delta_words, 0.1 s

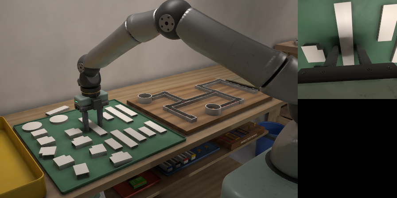R -199 459 901, 0 100 0, 77 0 64, 44. Camera 477, 0 37 93, 100 -1 0

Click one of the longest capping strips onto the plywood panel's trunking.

R right 0 close 23
